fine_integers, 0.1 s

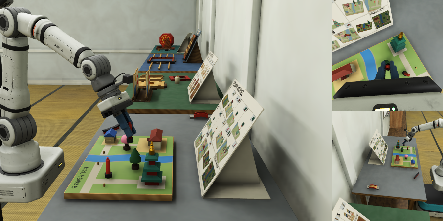R 532 -231 149, 47 -18 -86, -36 -93 -1, 12. Base. Camera 673 -1194 495, -3 96 -28, 100 3 0
53187,-23072,14918,28995,-5411,7870,1153,0,0,0

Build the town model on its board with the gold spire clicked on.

50410,-28153,14475,28316,-7016,7699,0,-2,-2,1
